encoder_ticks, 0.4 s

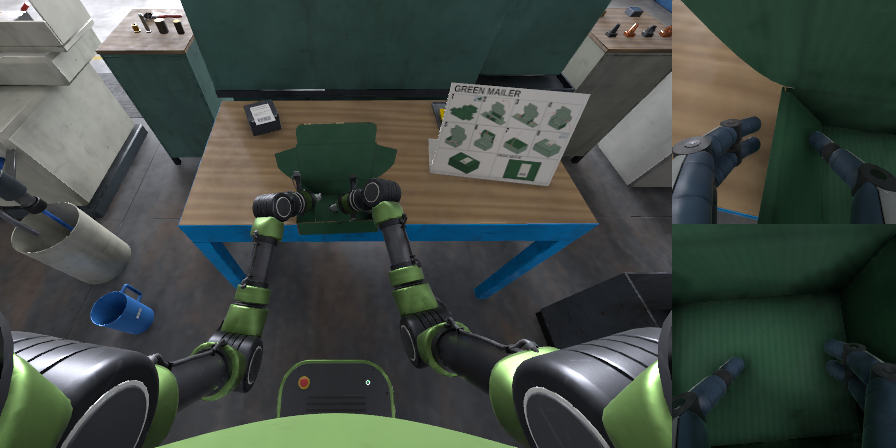R joints -13 14 91 34 -76 91, 628 -49 841, 44 -2 -90, 5 -100 4, 82, tips 0 -50 145, 12 48 147, -12 50 145. L joints -9 7 99 30 -60 83, 657 116 873, 69 13 -71, 12 -99 -7, 48, tips 0 34 146, 12 -31 147, -12 -31 147. Torso joints 606. Base. Head 0 58. Camera 97 0 1598, 53 0 -85, 0 -100 0
1900,2206,3083,2435,1180,3080,82,0,-50,145,12,48,147,-12,50,145,1948,2125,3172,2391,1361,2997,48,0,34,146,12,-31,147,-12,-31,147,606,0,0,2048,2048,2708

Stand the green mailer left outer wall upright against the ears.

1898,2206,3057,2428,1190,3073,81,0,-50,146,12,48,147,-12,49,147,1996,2175,3087,2493,1305,2942,37,0,27,145,12,-27,146,-12,-28,146,605,0,0,2048,2047,2708
